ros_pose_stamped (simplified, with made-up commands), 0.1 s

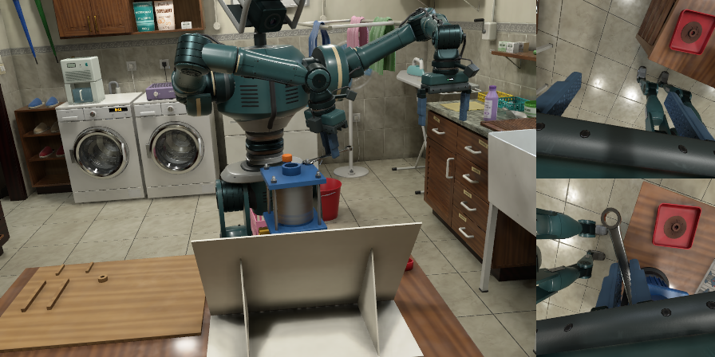R 362 104 1104, -10 21 -97, 93 37 -2, 12. L 394 405 1169, 0 0 -100, 0 -100 0, 110. Base. Camera 1523 -313 1463, -93 19 -33, 22 97 -6
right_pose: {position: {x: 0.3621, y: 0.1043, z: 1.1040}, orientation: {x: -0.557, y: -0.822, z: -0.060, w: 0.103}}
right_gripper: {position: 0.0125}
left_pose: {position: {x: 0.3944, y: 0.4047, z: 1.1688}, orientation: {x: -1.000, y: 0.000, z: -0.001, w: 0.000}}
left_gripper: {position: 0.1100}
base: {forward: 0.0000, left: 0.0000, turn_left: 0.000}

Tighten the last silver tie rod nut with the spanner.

right_pose: {position: {x: 0.3807, y: 0.1113, z: 1.1040}, orientation: {x: -0.635, y: -0.763, z: -0.075, w: 0.095}}
right_gripper: {position: 0.0003}
left_pose: {position: {x: 0.3950, y: 0.4055, z: 1.1682}, orientation: {x: -1.000, y: 0.000, z: 0.000, w: -0.001}}
base: {forward: 0.0001, left: 0.0000, turn_left: 0.000}
